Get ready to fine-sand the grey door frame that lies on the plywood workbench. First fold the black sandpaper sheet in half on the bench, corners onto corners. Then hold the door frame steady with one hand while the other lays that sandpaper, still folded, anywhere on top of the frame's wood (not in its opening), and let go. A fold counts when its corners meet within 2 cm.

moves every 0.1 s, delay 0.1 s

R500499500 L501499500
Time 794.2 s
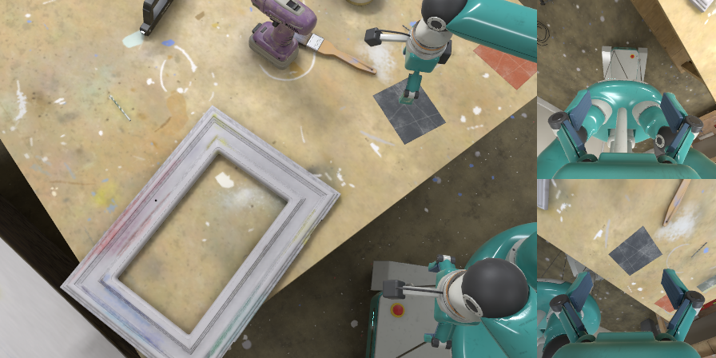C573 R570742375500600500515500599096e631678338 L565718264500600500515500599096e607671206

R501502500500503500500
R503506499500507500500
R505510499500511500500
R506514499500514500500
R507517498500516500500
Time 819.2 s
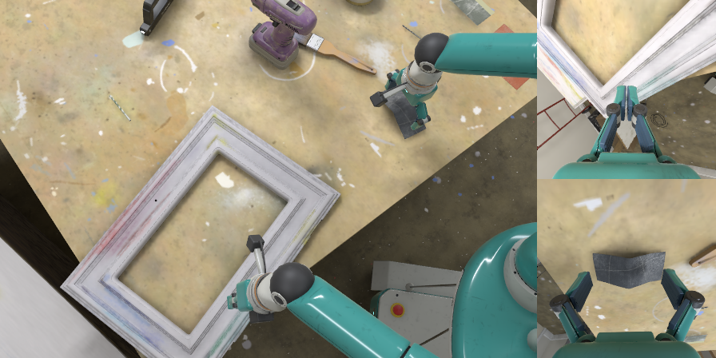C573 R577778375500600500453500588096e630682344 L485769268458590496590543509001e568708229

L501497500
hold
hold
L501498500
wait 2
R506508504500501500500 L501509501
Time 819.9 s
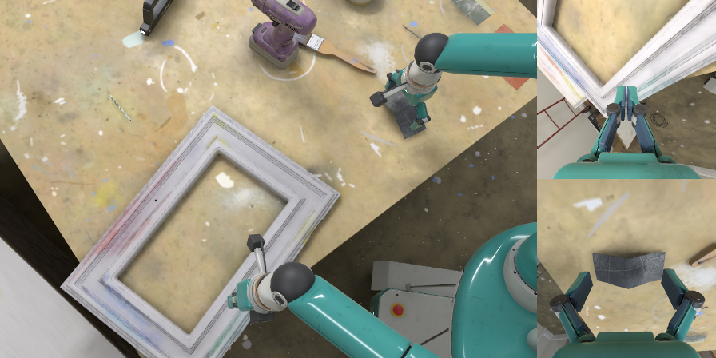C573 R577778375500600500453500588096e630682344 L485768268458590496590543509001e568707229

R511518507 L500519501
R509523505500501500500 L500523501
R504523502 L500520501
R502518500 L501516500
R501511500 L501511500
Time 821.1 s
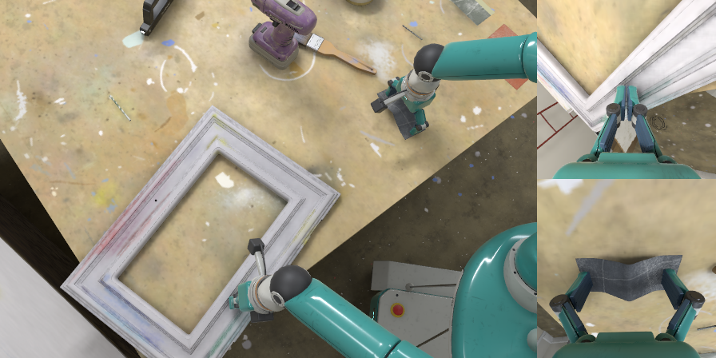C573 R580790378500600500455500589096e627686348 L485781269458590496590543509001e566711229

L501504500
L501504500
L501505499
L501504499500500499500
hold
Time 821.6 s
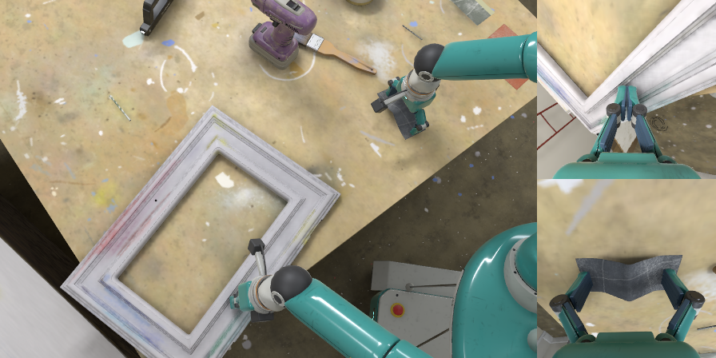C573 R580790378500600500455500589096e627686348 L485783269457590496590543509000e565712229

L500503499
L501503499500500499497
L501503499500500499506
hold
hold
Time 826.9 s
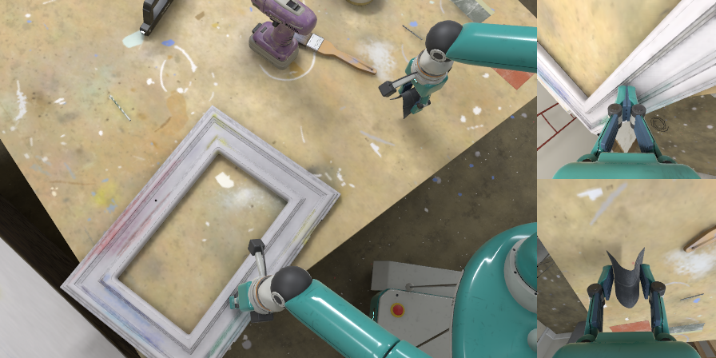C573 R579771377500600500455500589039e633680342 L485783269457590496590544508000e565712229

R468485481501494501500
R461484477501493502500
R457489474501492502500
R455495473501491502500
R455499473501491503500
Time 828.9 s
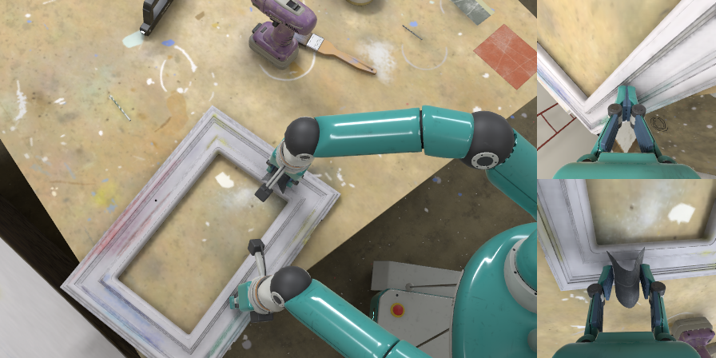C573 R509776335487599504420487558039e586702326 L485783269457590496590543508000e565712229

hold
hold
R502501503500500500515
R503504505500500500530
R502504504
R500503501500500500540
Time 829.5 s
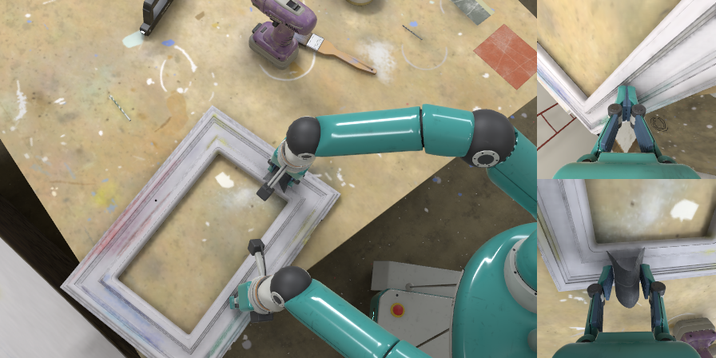C573 R509777336487599504420487558039e587702327 L485783269457590496590543508000e565712229

R500502500500500500540
R500501500500500500540
hold
hold
hold
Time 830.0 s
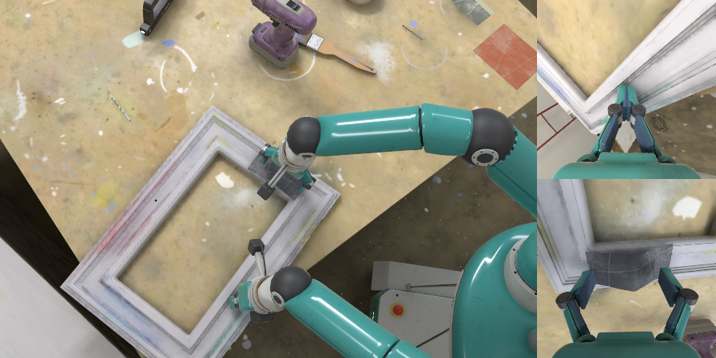C573 R510778337486599504420487558095e587703328 L485783269457590496590543508000e565712229

R500497500
R500487500
R501475499
R505467498
R509466498
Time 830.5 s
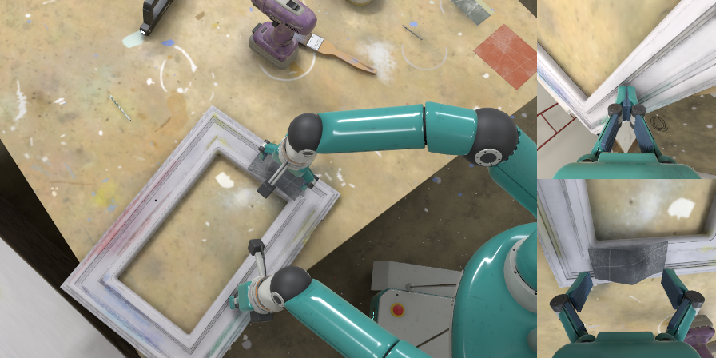C573 R510773337486599504420487558096e588701327 L485783269457590496590543508000e565712229

R507479498
R502493499
hold
hold
R507494498 L502495499
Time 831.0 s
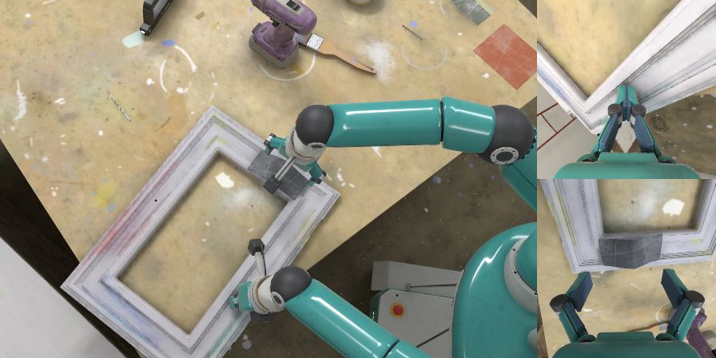C573 R512763336486599504420487558096e591697326 L485783269457590496590543508000e565712229

R514487496 L503482499500500499526
R520480495 L506467500
R524477494 L510458501500500500540
R521481494 L513454501500500500540
R514486496 L514454501500500500540
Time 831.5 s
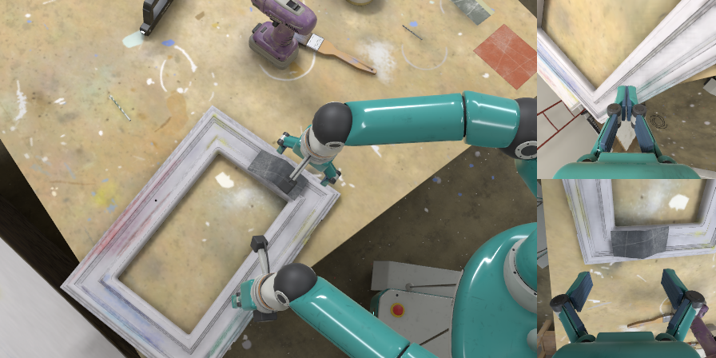C573 R520756334486599504420486558096e599689327 L487771269458591496590542508004e568706228

R507492498 L512462501500500500540
R503497499 L509472501500500500540
L505486501500500499540
L501495500500499499540
hold
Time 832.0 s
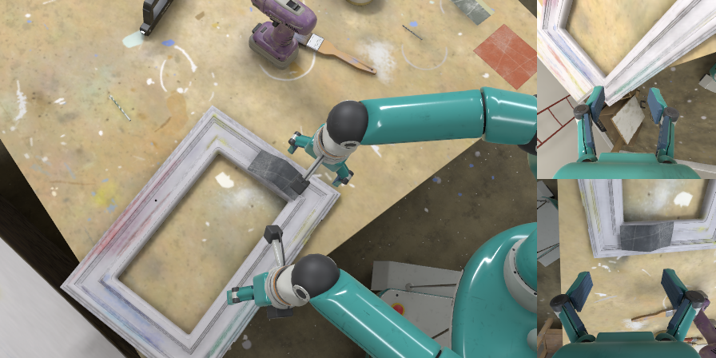C573 R524753333486599504420487558096e603686326 L493754269458591496590542508071e574699227

hold
hold
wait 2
R502498500
hold
hold
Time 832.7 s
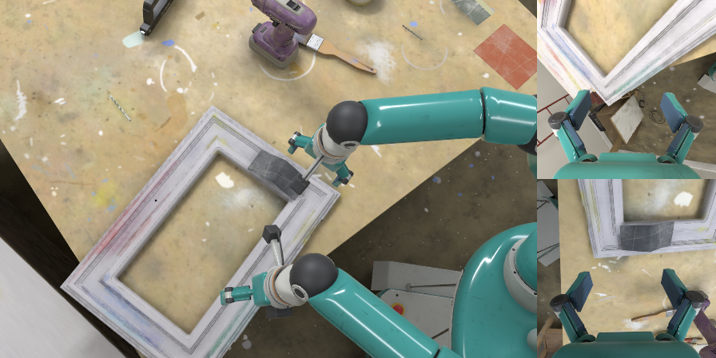C573 R524753333487599504420487558096e603686326 L493754269458591496590542509096e573699227

hold
hold
hold
hold
hold
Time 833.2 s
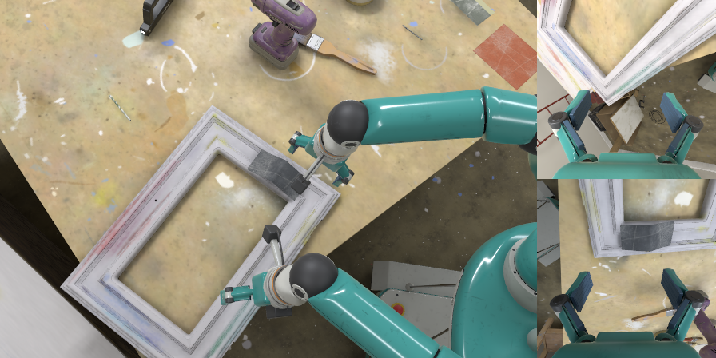C573 R524753333487599504420487558096e603686326 L493754269458591496590542509096e573699227

hold
hold
hold
hold
hold
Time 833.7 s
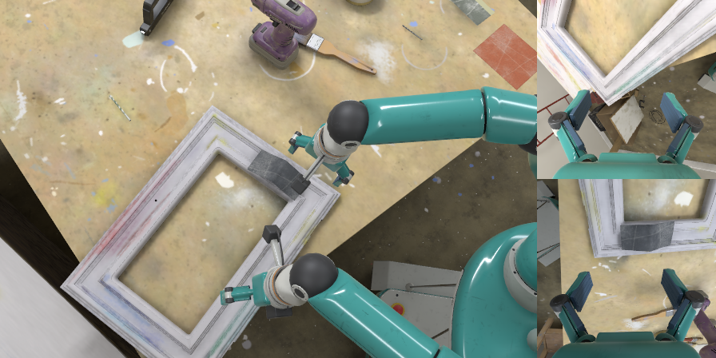C573 R524753333487599504420487558096e603686326 L493754269458591496590542509096e573699227

done
